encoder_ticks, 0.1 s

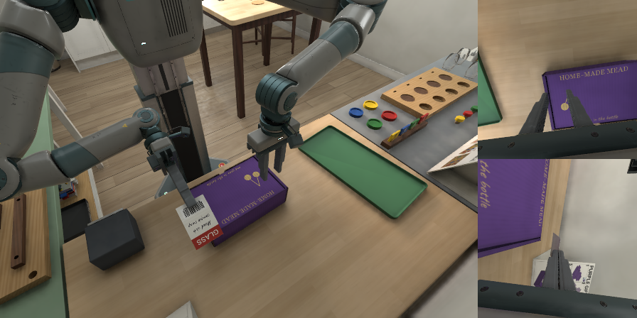R joints 47 40 -99 136 -27 -97 3, 536 -153 164, 93 2 -38, 38 1 93, 0. L joints 82 27 -101 106 -101 78 -98, 553 89 138, 0 0 -100, 2 -100 0, 40. Torso joints 816. Base. Camera 877 -192 674, -58 32 -75, 53 85 -5
2584,2506,924,3594,1742,946,2084,0,2986,2358,902,3254,900,2940,929,40,816,0,0,2048

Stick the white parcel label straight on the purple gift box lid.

2541,2350,933,3590,1731,813,2016,0,2986,2358,902,3254,899,2940,929,40,816,0,0,2048
